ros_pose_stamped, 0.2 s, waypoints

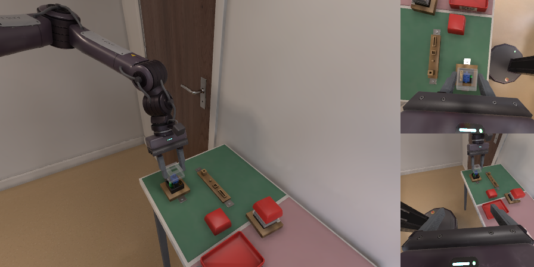R 359 -138 220, 12 75 -65, 99 -7 10, 110. L 471 197 90, 6 -33 -94, -98 -20 0, 49. Camera 373 -240 529, 32 76 -56, 93 -37 2
right_pose: {position: {x: 0.3586, y: -0.1381, z: 0.2202}, orientation: {x: -0.649, y: -0.637, z: -0.334, w: 0.247}}
right_gripper: {position: 0.1100}
left_pose: {position: {x: 0.4709, y: 0.1965, z: 0.0905}, orientation: {x: 0.762, y: -0.624, z: 0.131, w: 0.111}}
left_gripper: {position: 0.0493}

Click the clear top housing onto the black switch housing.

right_pose: {position: {x: 0.3590, y: -0.1380, z: 0.2204}, orientation: {x: -0.649, y: -0.637, z: -0.335, w: 0.247}}
left_pose: {position: {x: 0.4711, y: 0.1970, z: 0.0720}, orientation: {x: 0.762, y: -0.624, z: 0.131, w: 0.111}}
left_gripper: {position: 0.0398}
